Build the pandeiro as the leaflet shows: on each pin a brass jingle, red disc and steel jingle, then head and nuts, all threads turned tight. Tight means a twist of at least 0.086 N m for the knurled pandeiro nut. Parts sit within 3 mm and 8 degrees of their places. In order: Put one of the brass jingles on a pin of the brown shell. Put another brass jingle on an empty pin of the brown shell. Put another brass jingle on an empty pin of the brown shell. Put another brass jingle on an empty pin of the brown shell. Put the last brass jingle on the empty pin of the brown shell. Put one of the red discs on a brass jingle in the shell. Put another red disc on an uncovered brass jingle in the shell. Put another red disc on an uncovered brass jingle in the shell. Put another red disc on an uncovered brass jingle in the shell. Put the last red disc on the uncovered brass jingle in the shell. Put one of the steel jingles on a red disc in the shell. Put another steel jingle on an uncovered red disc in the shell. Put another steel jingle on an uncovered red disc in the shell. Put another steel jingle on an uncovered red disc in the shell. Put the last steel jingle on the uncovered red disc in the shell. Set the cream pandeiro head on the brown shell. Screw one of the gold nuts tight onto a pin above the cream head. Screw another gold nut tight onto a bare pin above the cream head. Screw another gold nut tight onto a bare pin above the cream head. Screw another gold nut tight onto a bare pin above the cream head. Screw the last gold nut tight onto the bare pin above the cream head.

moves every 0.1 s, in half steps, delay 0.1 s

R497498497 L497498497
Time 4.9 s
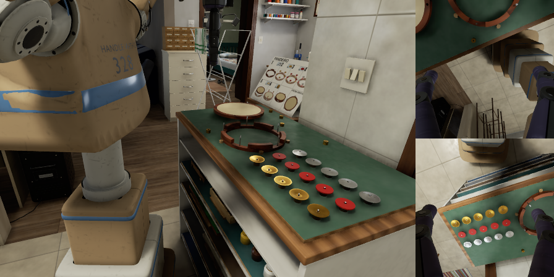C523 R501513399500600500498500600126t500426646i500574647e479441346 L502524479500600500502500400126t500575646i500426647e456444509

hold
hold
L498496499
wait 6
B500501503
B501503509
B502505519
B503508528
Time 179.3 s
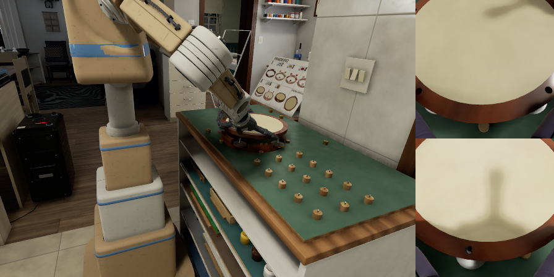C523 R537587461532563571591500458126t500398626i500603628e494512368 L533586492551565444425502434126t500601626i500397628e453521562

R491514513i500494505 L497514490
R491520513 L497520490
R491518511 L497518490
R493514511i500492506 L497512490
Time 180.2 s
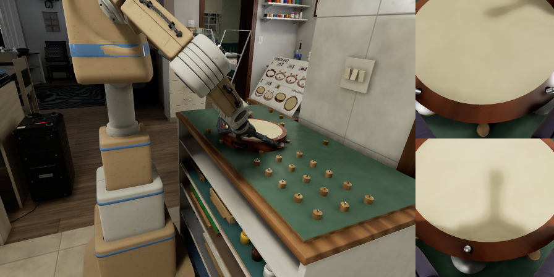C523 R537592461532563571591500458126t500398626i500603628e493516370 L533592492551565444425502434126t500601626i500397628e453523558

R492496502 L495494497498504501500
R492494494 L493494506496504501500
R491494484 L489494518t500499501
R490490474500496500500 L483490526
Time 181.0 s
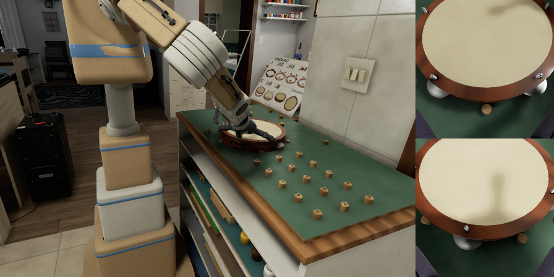C523 R535584455529564571593500462126t500400627i500598631e492508363 L528584499548566443423500436126t500601627i500402632e451519571

R498468499481474506500 L434464565514520513500
R501482502475468507500 L417478581519524515500
R501490504473464506500 L408484590523526516500e481448568
R501490502470462505500 L402484593525528515500e479442564
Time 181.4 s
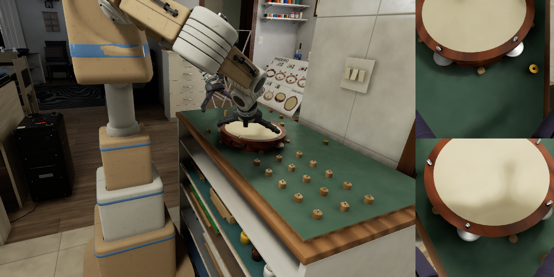C523 R535580454514573566598500479126t500399626i500603629e495504365 L515579512536575445416501446126t500601626i500399629e449513582

R499492502470464503500 L403484589525530515500e477446555
R499490502469464501500 L403486589525530514500e475450549
R499492504469462501500 L403486589527528513500e475452543
R499492504468462499500 L402486592529528512500e469452543
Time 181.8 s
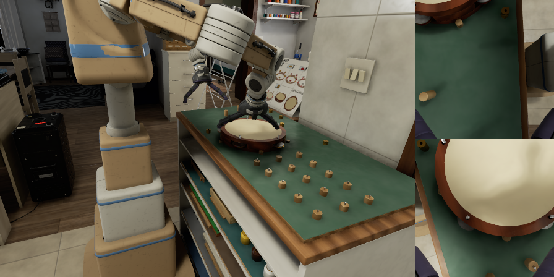C523 R535579454498586551600499505126t500399626i500603629e504502375 L496577530519587454407501463126t500601626i500399629e443502595

R497492505469464495500 L404486591528528510500e466456539
R497492503471464492500 L401486590528528510500e465460535
R497492505470462490500e534472573 L403486587528528509500e462462532
R497494505472462490500e530466573 L403486587529528506500
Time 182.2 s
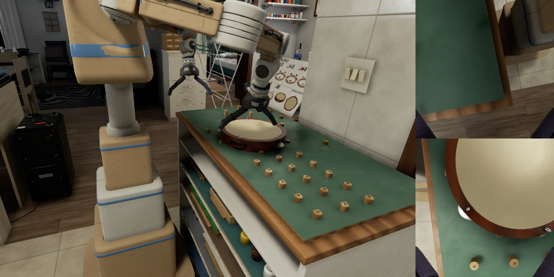C523 R535579454490595531595500531126t500399626i500602629e513498388 L476574549507595470402501482126t500601626i500399629e435493604

R497492505473464487500e527456571 L405486588528528504500
R497492503473464485500e520456569 L403486587530528504500e452456529
R496492501475466485500e514458563 L406488584528526504500e454448526
R496494501480470487500e510468555 L419488572523522501500e455452517
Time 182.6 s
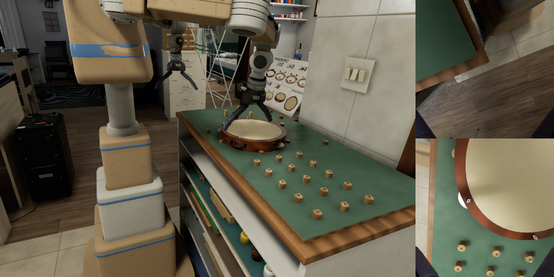C523 R535578455495600508582500557126t500399626i500602629e519488404 L455572569501600491400501503126t500601626i500399629e422483612

R496496501485478490500 L439490554519518501500e467468510
R496498499491486492500 L462494532513512500500e481482506
R498498499 L481496514
hold
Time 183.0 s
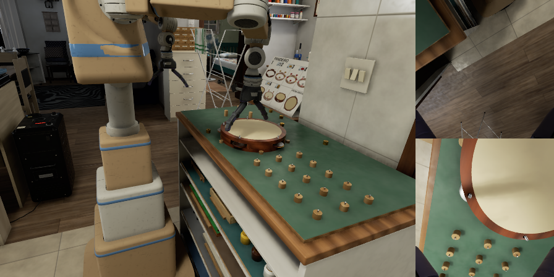C523 R535577455500600500575500566126t500399626i500602629e519485408 L446571577501600499401501512126t500601626i500399629e416479614

R499498498500500500500
hold
hold
Rt500503503i500496503
Rt500511511i500487510
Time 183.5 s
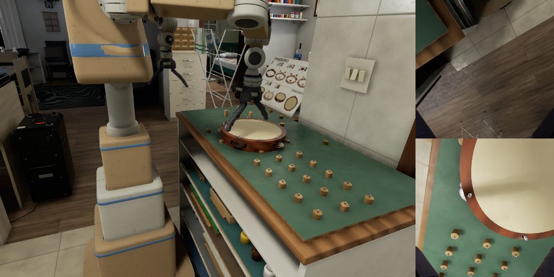C523 R535578455500600500575500566126t500399626i500603629e519485409 L446571578500600500401500512126t500601626i500399629e415478614

Rt500520516i500478515
Rt500522515i500476514
Rt500516509
hold
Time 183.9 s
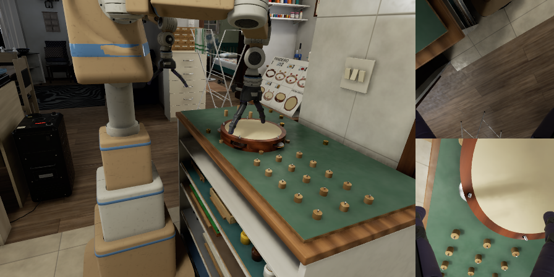C523 R535578455500600500575500566126t500417642i500583642e519485409 L446571578500600500401500512126t500601626i500399629e415478614

hold
hold
R494502487500492500500t500505500i500492501
R488506474500482500500t500512500i500486501
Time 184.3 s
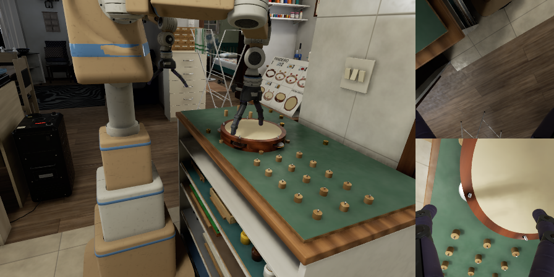C523 R535578455500600500575500566126t500426646i500575646e519485409 L446571578500600500401500512126t500601626i500399629e415478614

R480506446500462500500t500512500i500487500
R472502421500444500500t500510500i500489500
R465500396500428500500t500507500i500489500
R461500382500418500500t500505500i500488500e470484398
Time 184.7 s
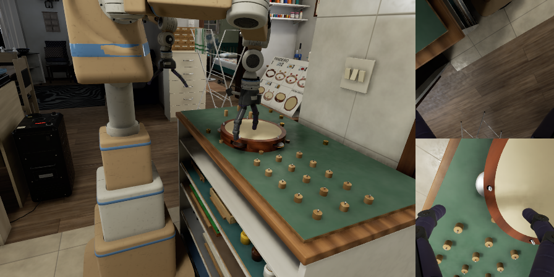C523 R532579445500600500557500582103t500439646i500559647e518485399 L446571578500600500401500512126t500601626i500399629e415478614

R459498381500414500500t500505500i500489500
R460498385500414500500t500506500i500489496
R462498392498420501500t500508500i500488491
R466498406498430501500t500508500i500486485
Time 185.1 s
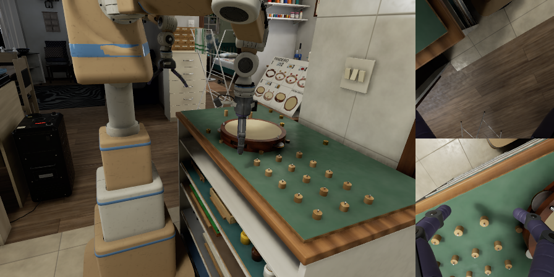C523 R524579422501600501502499600082t500446646i500545646e509482377 L446571577500600500401500512126t500601626i500399629e415478614

R476498432498450501500t500508497i500489488
R483498457498466501500t500508494i500490493
R492496479t500508491i500491498
R496496493500494500500t500511488i500494499
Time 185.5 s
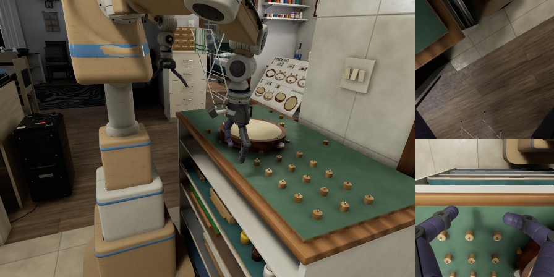C523 R519579407500600500464500593055t500457643i500529632e499483365 L446571577500600500401500512126t500601626i500399629e415478614

Rt500511489i500495499
Rt500509493
Rt500506498
Rt500505500
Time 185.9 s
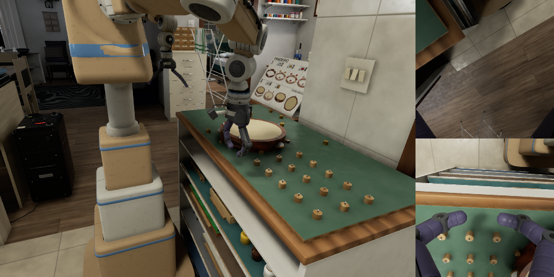C523 R519579406500600500462500592035t500471630i500523631e498483363 L446571577500600500401500512126t500601626i500399629e416478614

Rt500505500
R499496502t500505499i500498499
Rt500506498i500494497
Rt500500499i500498500
